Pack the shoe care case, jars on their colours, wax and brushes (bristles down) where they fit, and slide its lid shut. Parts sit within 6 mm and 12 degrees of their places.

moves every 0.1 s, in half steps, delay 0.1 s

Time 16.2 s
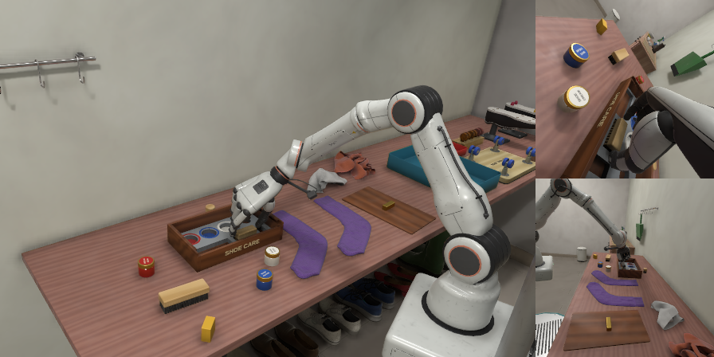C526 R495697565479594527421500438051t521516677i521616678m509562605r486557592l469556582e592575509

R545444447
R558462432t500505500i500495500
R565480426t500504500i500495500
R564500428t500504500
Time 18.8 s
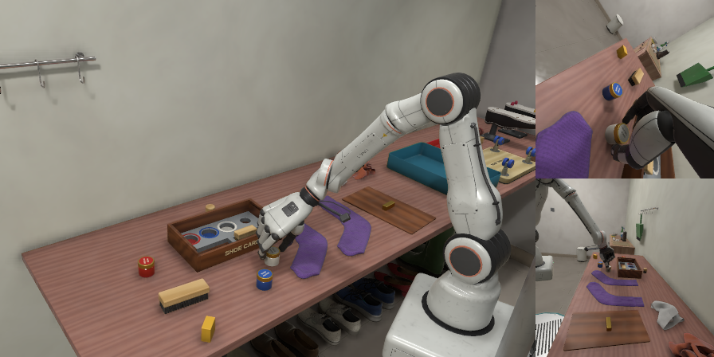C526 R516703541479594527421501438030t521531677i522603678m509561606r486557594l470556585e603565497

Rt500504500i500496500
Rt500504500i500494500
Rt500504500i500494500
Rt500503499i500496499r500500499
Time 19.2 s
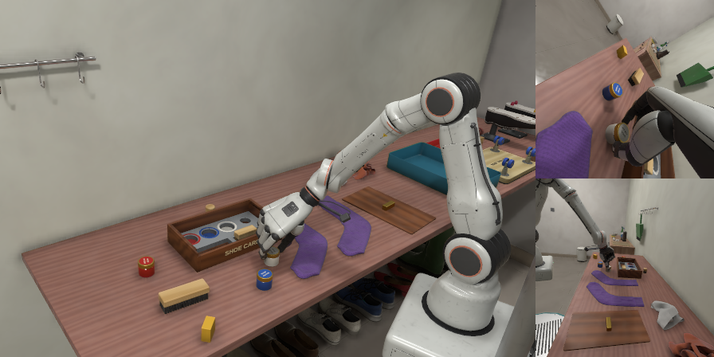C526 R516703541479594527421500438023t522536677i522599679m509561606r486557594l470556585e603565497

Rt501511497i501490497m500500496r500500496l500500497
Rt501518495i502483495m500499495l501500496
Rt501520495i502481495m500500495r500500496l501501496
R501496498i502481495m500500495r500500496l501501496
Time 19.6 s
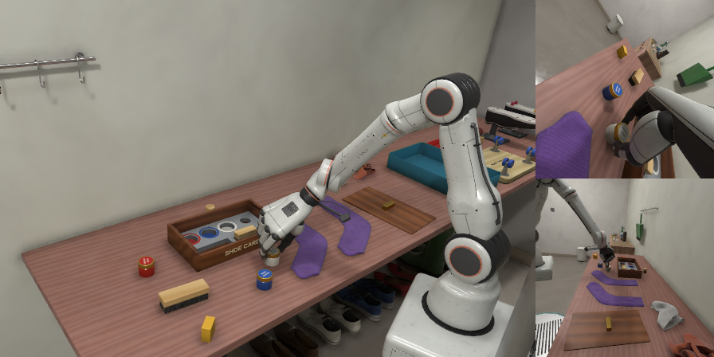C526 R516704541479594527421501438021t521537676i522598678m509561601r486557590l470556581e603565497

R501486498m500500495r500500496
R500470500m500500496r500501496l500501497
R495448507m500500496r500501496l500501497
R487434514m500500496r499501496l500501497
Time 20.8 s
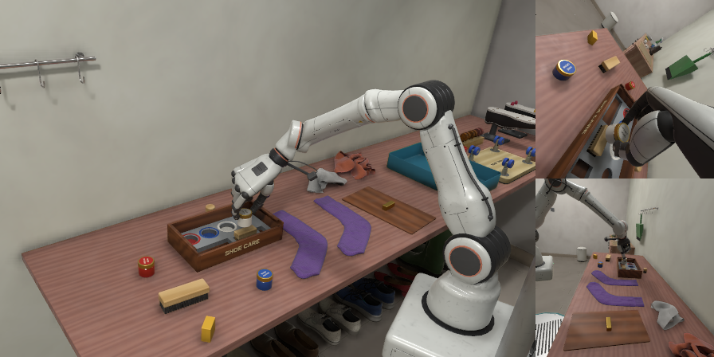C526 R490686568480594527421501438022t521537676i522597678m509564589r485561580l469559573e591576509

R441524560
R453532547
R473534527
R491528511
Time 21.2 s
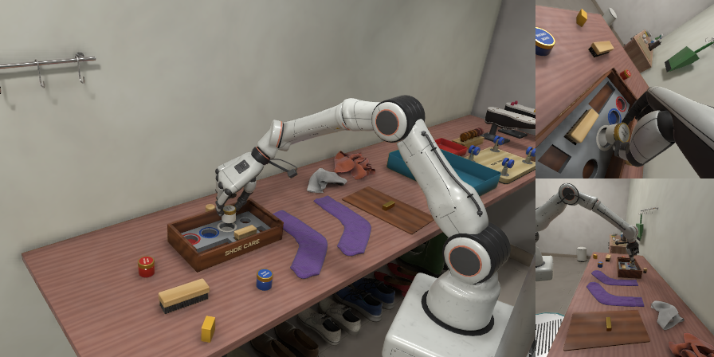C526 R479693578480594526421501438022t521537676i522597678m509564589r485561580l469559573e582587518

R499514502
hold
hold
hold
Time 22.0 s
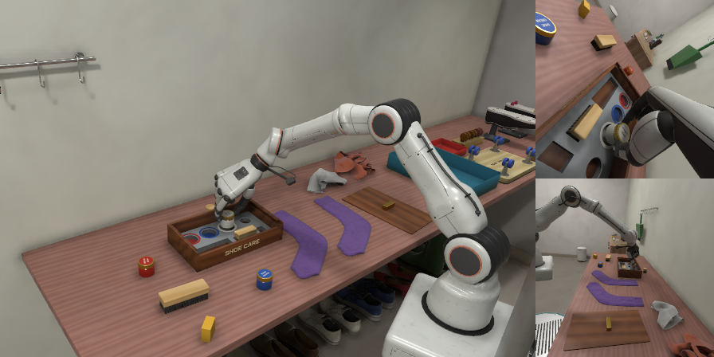C526 R480698579479594528421501438022t521537676i522597678m509564589r485561580l469559573e581588519

R503522499
R502516501
R503508499
R501502498
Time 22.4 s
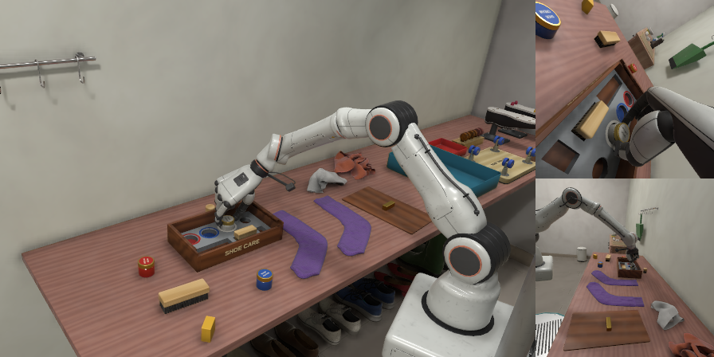C526 R480702579479594528421501438022t521537676i522597678m509564589r485561580l469559573e580590520

R501498498
hold
Rt502515497i502486497
Rt501505499i501495499
Rt500499500i500501500
Ri500501500
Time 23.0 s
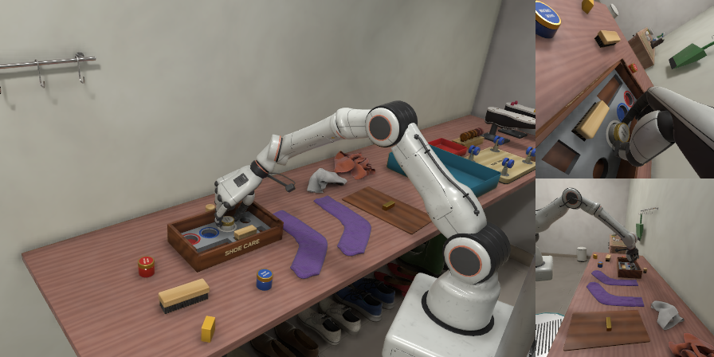C526 R480702579479594528421501438024t522536676i522598678m509564589r485561580l469559573e580590520

Rt500498500i500501500
Rt500498500i500502500
hold
Rt500498500m500500501r500500501l500500501
R503496499t500498500m500499507r500500504l500500504
R503488499m500497510r500497508l501497507
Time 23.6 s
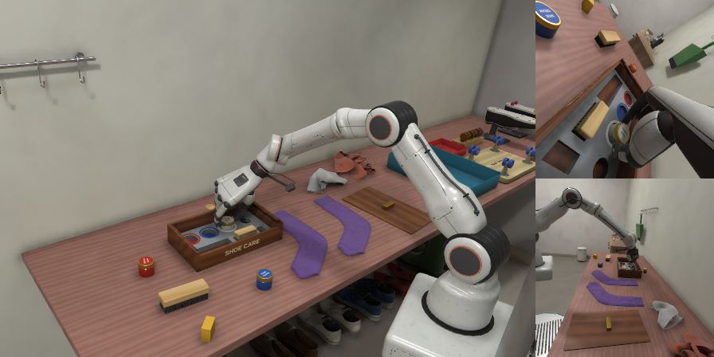C526 R480702579479594528421501438029t521532676i522601678m509563592r485561582l468559574e580590520

R500474500m500498511r500498505l501498504
R496454505500504500500t500499500m500500508r501496506l502497505
R489442515500508500500m500500503r501497505l501498504
R471444536500518500500m500500503
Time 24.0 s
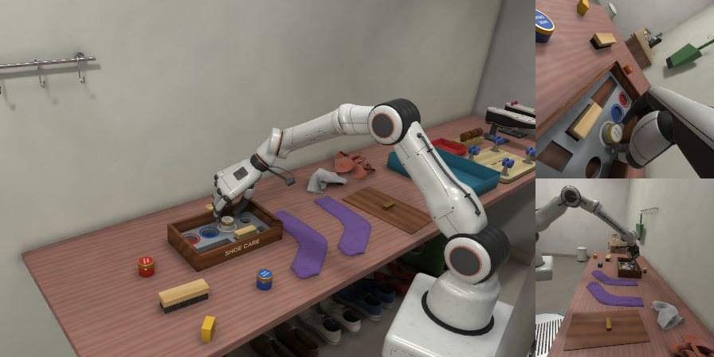C526 R478693580480593529419501441029t521531676i522602678m509562603r486556590l470555581e582587518

R456456555498528499500r500500503l500500502
R451476564498532499500l500500502
R450492565502532501500r499501502
R452510560502530501500
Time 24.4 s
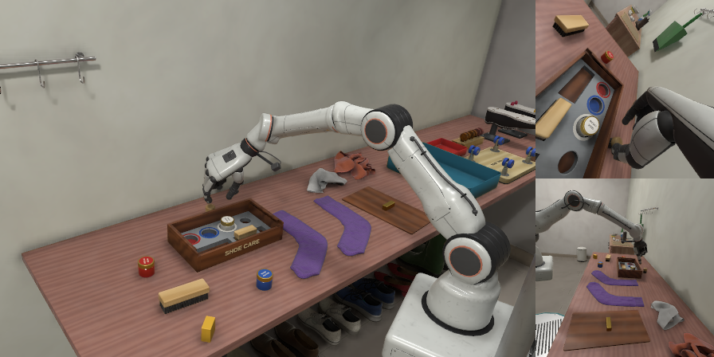C526 R468688594488594531408501460029t521531676i522602678m509561605r486556593l469555584e576595522

R460522552501526503500
R475528533503516503500
R491526511
R500514500504502502500
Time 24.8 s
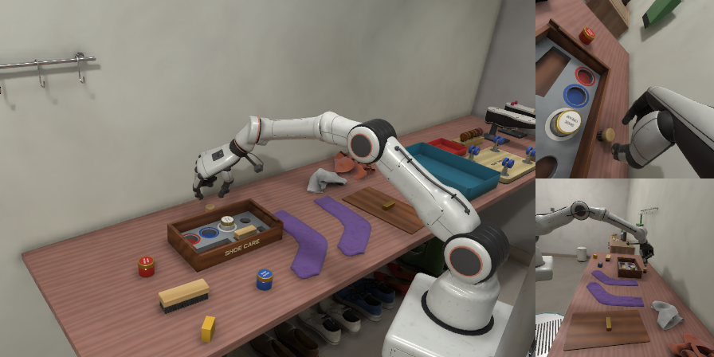C526 R462693601491594533404501472029t521531676i522602678m509561605r486557594l469555584e572604525

hold
hold
hold
R500510500
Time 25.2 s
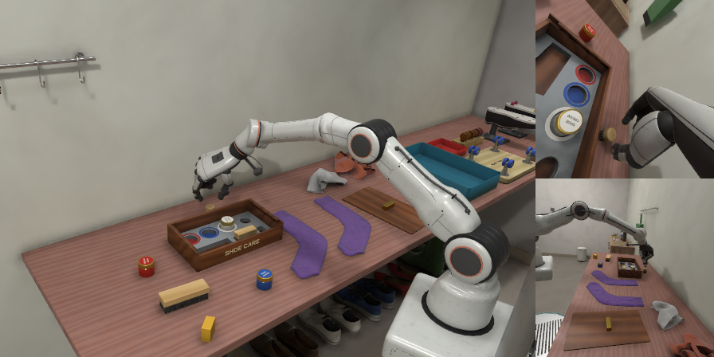C526 R463694601491594533404501473029t521531676i522602678m509561605r486557594l469555584e572604524

R500522500t500502500i499498500
R500536500i500498500l501501500
R502540501t501508499i501492499m500501498r500501497l501501498
R503536499t500503500i500497500m500501501r500501500l501500500
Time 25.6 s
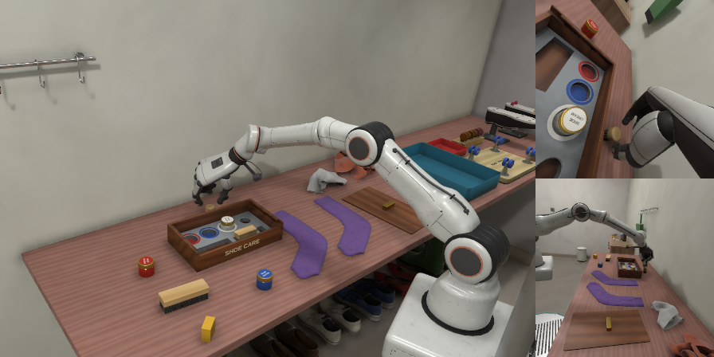C526 R462701601492594533404501473024t522535676i522599678m509562604r486557593l470556584e570607526

R503522499t500505499i500494499m499500500r500500499l500500499
R501508498t499498501i499501501m500500502r500500501l500500501
Rt500503500i500496500m500500499
Rt500498501i500502501m500500501r500500501
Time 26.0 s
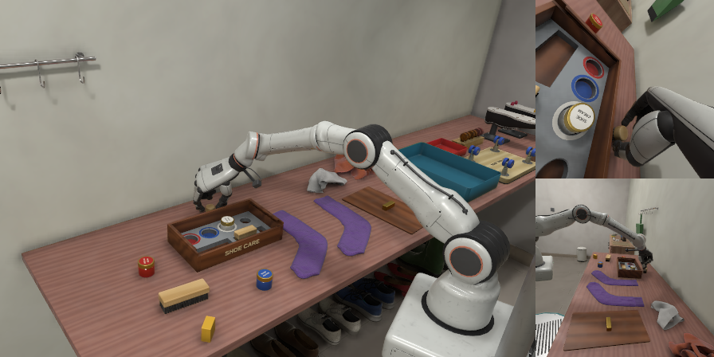C526 R462704601491594534404501473019t522538676i522595678m509562604r486557593l469556584e570608526

Ri500501500
Rt500501500i500497500
Rt500505500i500494500
hold
Rt500505500i500494500
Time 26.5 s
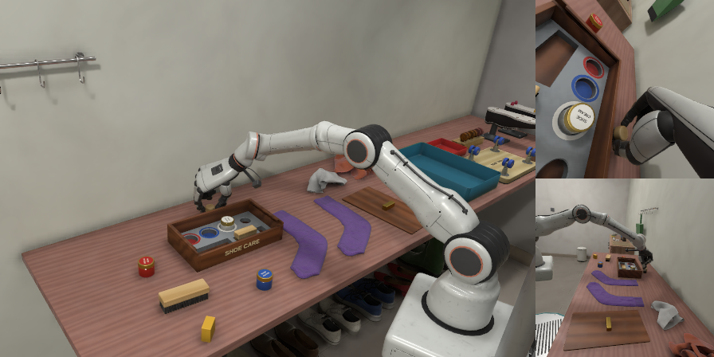C526 R462704601491594534404501473016t522540677i522592679m509561605r486557594l470556584e570608526

Rt500502500i500496499
Rt501507498i501491497m500500497r500500497l501500498
R503498499t501513496i502486495m500499495r500500496l501501496
Rt501516496i502486496m500500495r500500496
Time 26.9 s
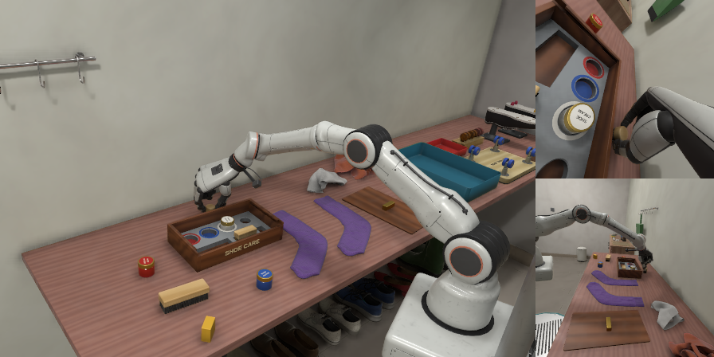C526 R462704601491594534404501473014t522540677i522589678m509561603r486557591l470556582e570608526

R503494499t501516496m500500495r500500496l501501496
R501484498m500500495r500500496l501501497
R503470499m500500496r500501496l500501497
R508450497500502500500i501486496m500500496r500501496l500501497
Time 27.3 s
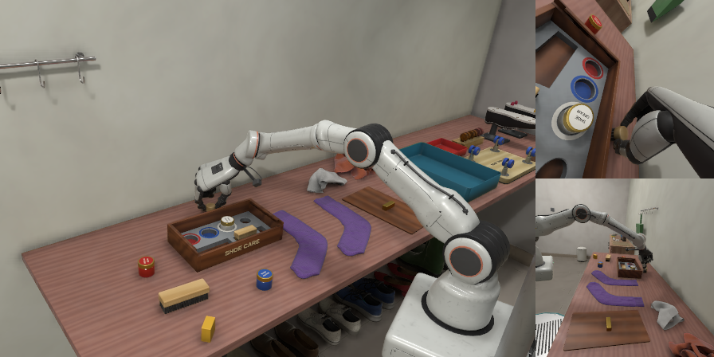C526 R462701601491594534404501473013t521541676i522590678m509562596r486558586l470558578e570607526

R516432494500506500500t502515496m500500496r500501496l500501497
R532424486500512500500m500500496r500501496l500501497
R552424477500520500500m500501496l500501497
R572440470500526500500r499502498
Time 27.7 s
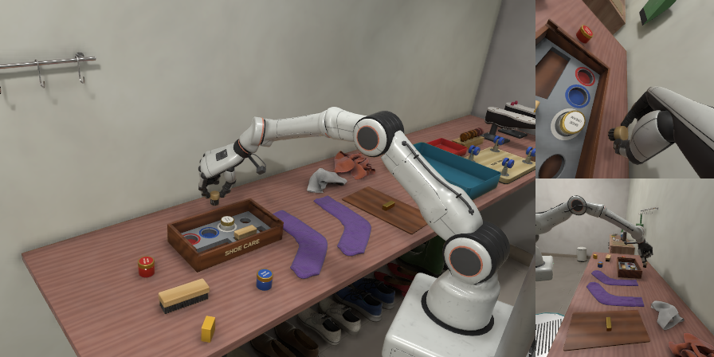C526 R469686599494594535402500482013t521541676i522590678m509562591r486559581l469559573e577592519

R584462467500530500500m500502498r499502498
R587496466499532497500
R584524467499532497500
R564548473499524497500
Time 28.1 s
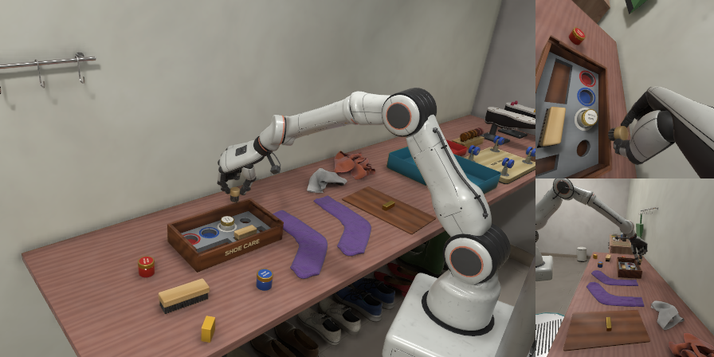C526 R487684592501594535400499505014t521541676i522590678m509564589r486560580l469559572e589576509

R542558483499514497500
R521552492500508496500
R511536496
R503516497
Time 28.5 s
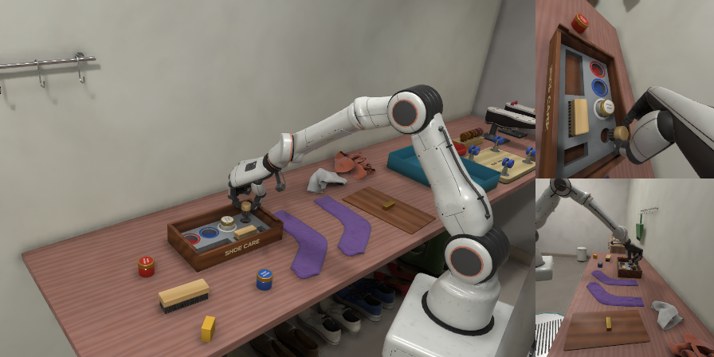C526 R493694590505594535401500512014t521541676i522590678m509564589r486560580l469559572e588576509

hold
hold
hold
R502506501
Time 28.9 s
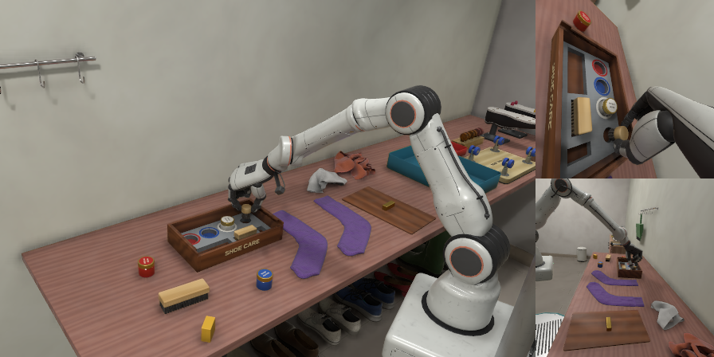C526 R493695589505594535401501512014t521541676i522590678m509564589r486560580l469559572e588577509

R502516501
R502524501
R502524501
R501522498
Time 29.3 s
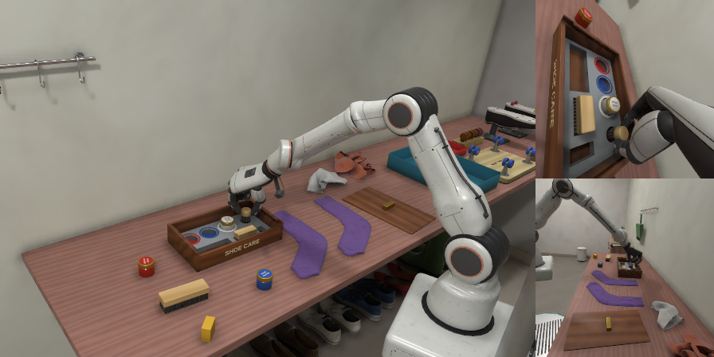C526 R493700590505594534401501512014t521541676i522590678m509564589r486560580l469559572e586579510

R501516498
hold
hold
R503498499
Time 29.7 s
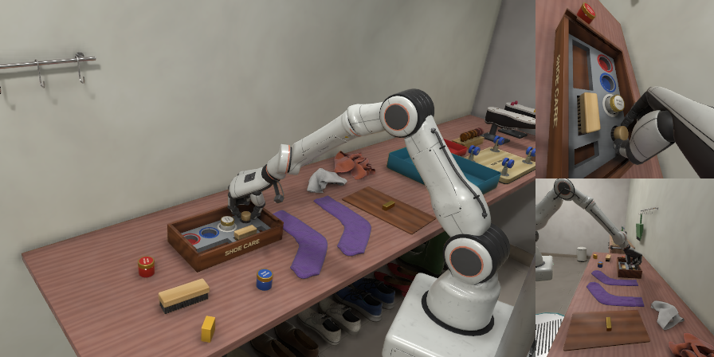C526 R493702590505594535401501512014t521541676i522590678m509564589r486560580l469559572e586579511

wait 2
Rt501511497i501489497
Rt500504499i500496499
Rt500499500i500501500
Rt500499500
Rt500499500i500502500
Rt500498500i500502500
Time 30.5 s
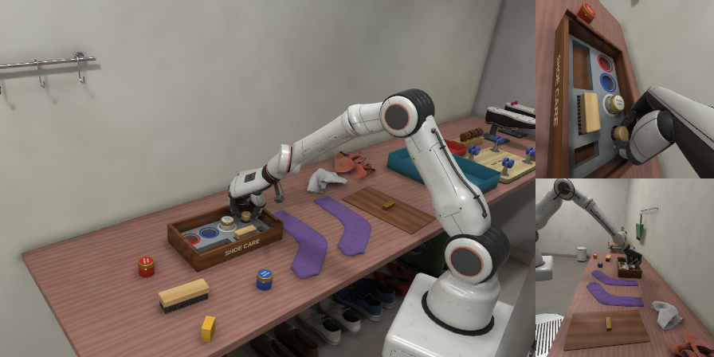C526 R493703590505594535401501512018t521539676i521592678m509564589r486560580l469559572e586579511

Rt500497500i500503500
Rt500498500m500499502r500499501l500499501
R500496500i500502500m500498507r500500505l501497504
R501486498m500499508r500499505l501496505
R502472496i500501500m500499506r500498509l501498507
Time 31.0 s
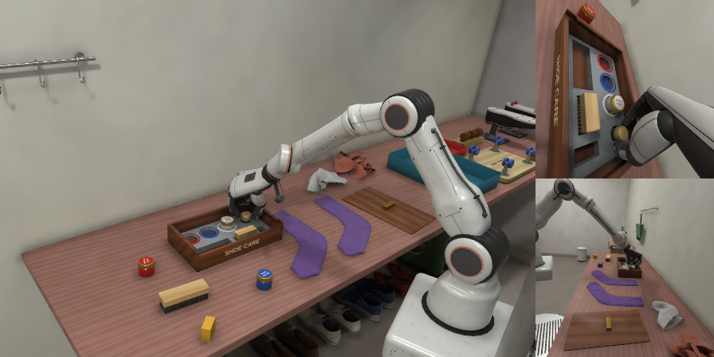C526 R493702590505594535401501512021t521537676i522595678m509562594r486560583l469557575e586579511

R498454488499502502500r500498507
R493444475497506503500t501497500i500503500m499500503r500499507l501500503
R485450459493510501500t501492500i500508500m499500503r500500503l501500502
R481464448491514500500t501490500i500510500m500500503r500500502l501500503
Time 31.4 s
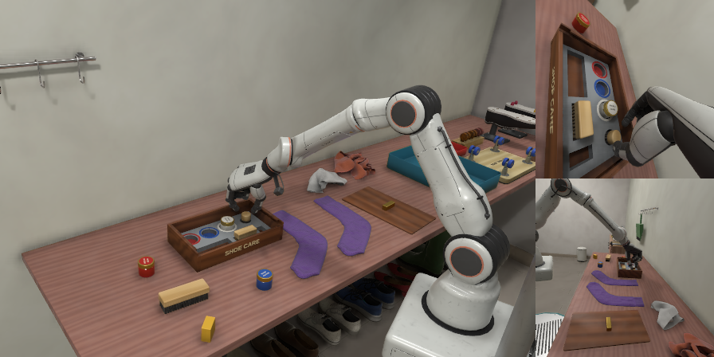C526 R492692586504594533401499515024t521535676i522598678m509562599r486557592l470555581e589575506

R478472440488516502500t500493500m500500503r500500501
R478476436488518503500m500500503l500500502
R477480433488518503500m500500504
R475484428488518503500
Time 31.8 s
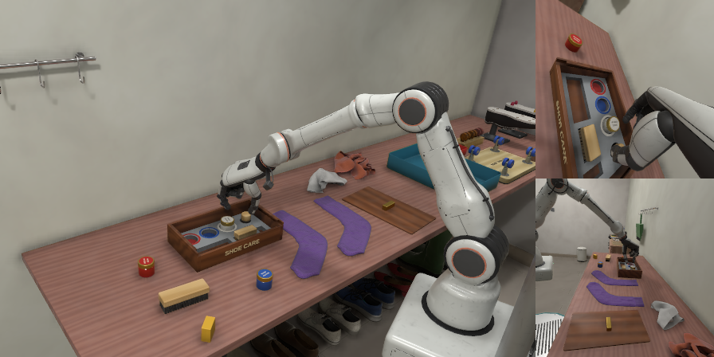C526 R487687572506597524404499527036t521526676i522607678m509561603r486557594l470555584e589572499

R472484420485520504500
R471488417485522504500
R467490411483524504500
R466490409483524504500
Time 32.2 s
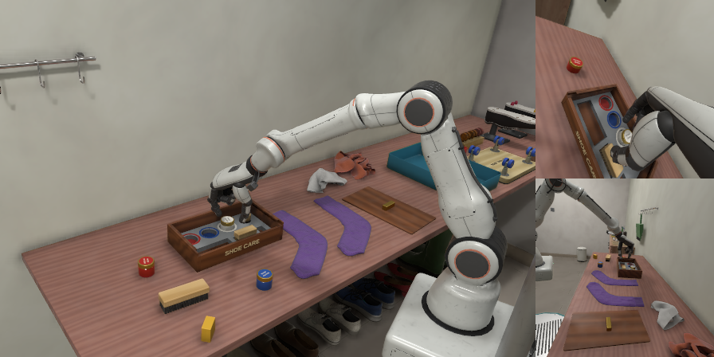C526 R480684554506599513409500542037t521526676i522607678m509561605r486557594l469555584e588570492

R468494408482524505500
R468496408482524505500
R468498408482524505500
R466500407482526505500
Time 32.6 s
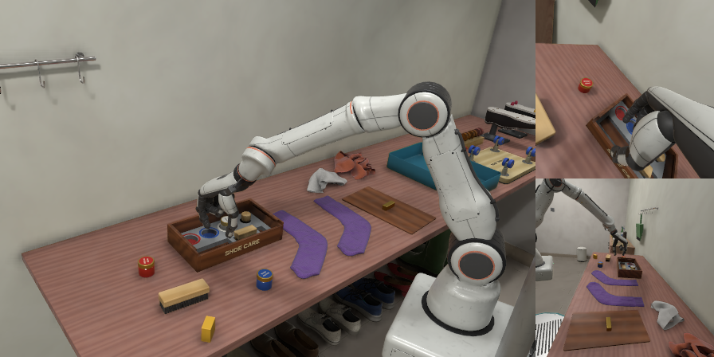C526 R472683532503600499419503558037t521526676i522607678m509561605r486557594l469555584e586569486

R467506405482526505500
R467508405483524504500
R468510408483522504500
R471514411484522506500
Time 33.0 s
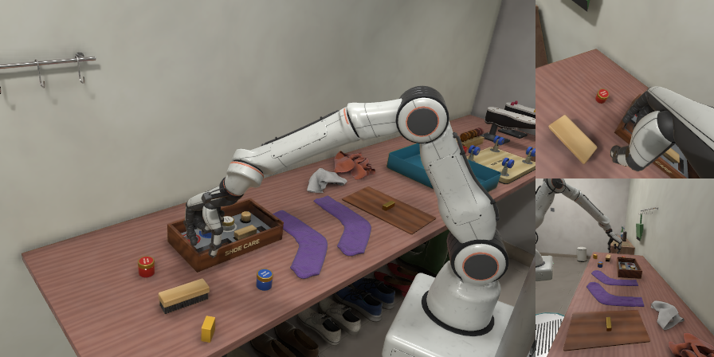C526 R464685511498599486431509572037t521526676i522607678m509561605r486557594l469555584e582571480

R474526419484522506500
R476532431487518505500
R485534454490512502500
R496526483
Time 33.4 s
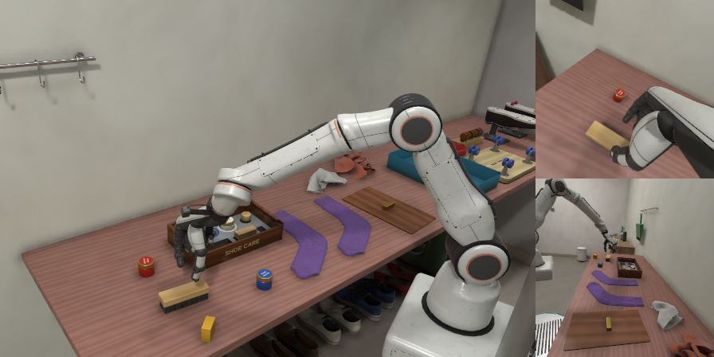C526 R457691493492597477442514581037t521526676i522607678m509561605r486557594l469555584e576575475

R503512499
R502502501
hold
hold
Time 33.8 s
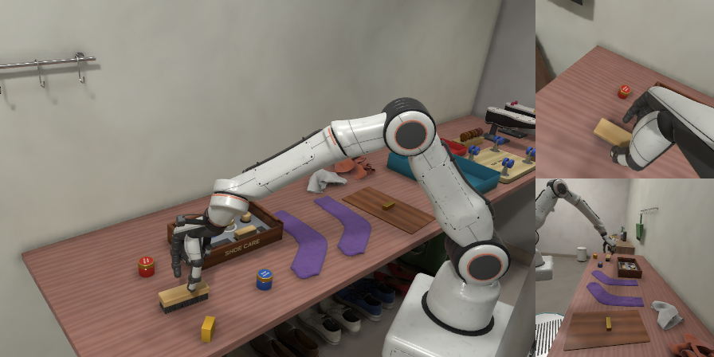C526 R457694492492597476443515581037t521526676i522607678m509561605r486557594l469555584e575575476

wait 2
R504496502
R503496503
hold
R504498502
hold
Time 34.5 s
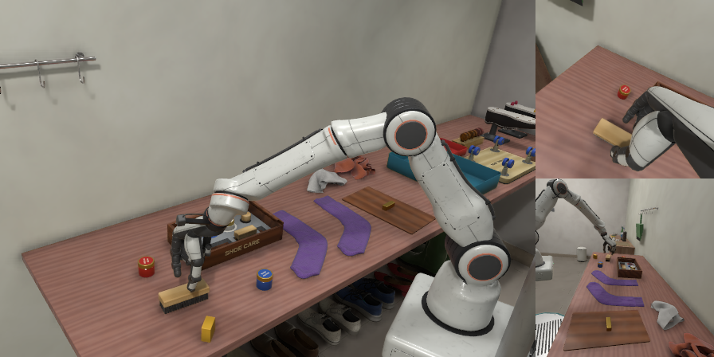C526 R457694492492597476443515581037t521526676i522607678m509561605r486557594l469555584e575575476

hold
R502508501
R501520503500502500500t500503500i500497500
R501536503
R502540501t500508499i500493499m500500497r500500498l501500498
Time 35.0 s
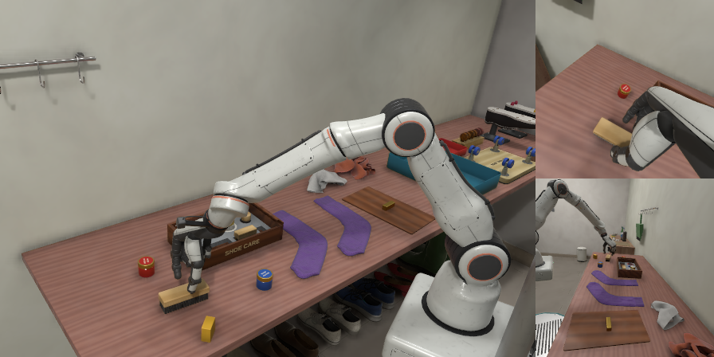C526 R457697493492597476444515581034t521528676i522606678m509561605r486557594l469555584e573577476

R504534500t500501500i500498500m500501500r500499500l501500500
R504520500t500506499i500494499m500500499r500500499l501500499
R502510501t500498500i500501500m500500502r500500501l500500501
Rl500500501
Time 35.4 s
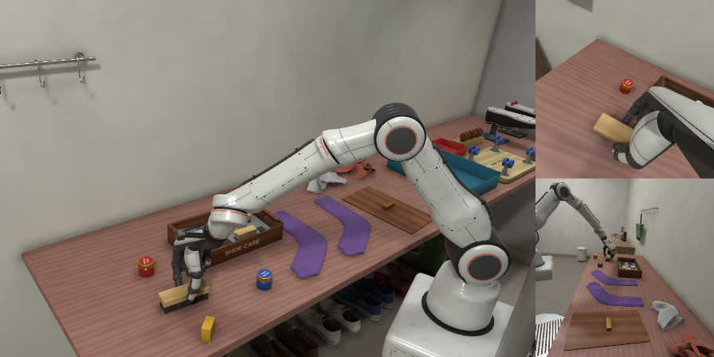C526 R457704492491597476444515581026t521533676i522600677m509562604r486557593l470555583e571579476

Rt500497501
hold
Rt500502500i499499500
Rt500506500i499497500
hold
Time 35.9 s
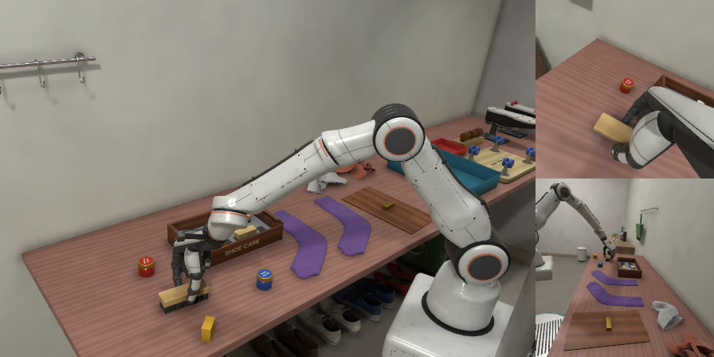C526 R457704493491597476444515581029t521531676i521602678m509562606r486557594l470555584e571579476

Rt500504500i500496500
Rt500498500i500496500
Ri500496500
Rt500507499i501494499m500500499r500500499l500500499
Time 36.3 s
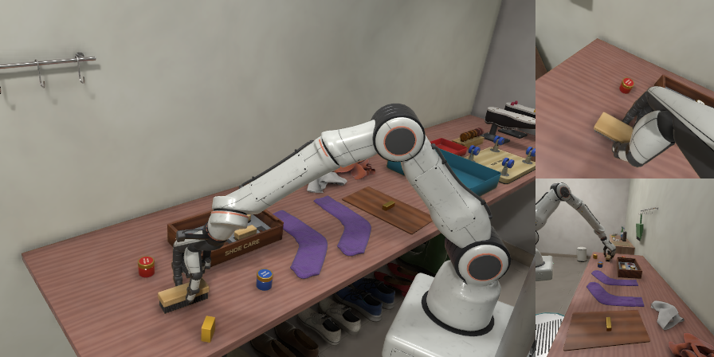C526 R457704493491597476444515581025t521533677i521598678m509561605r486557594l470555584e571579476

Rt501517497i502487497m500500496r500500496l501501496
R504494500t502524495i503480495m500499495
R504484502t502521495m500500495r500500496l501501496
R503470503t502522494i503478494m500500495r500500496l501501497
